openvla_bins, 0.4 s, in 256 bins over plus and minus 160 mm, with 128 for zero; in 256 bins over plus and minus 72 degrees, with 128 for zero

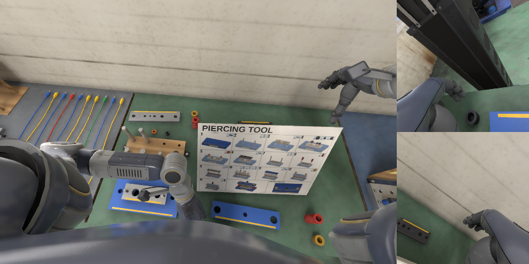R 353 -83 460, 0 47 88, 14 -87 47, 96, tips 15 -12 123, 21 106 124, 4 106 125, -13 107 122, -28 104 102. L -35 292 584, 0 47 88, -38 -82 43, 71, tips 15 -4 124, 23 -90 125, 7 -90 126, -10 -40 66, -22 -39 60. Base. Head 8 62. Camera 693, 0 -47 -88

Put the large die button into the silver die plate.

128 128 128 128 128 128 255 128 128 128 128 128 128 128 128 128 128 128 128 128 128 128 128 131 134 128 128 128 164 128 124 128 128 132 128 127 132 128 128 128 128 128 128 128 128 128 128 128 128
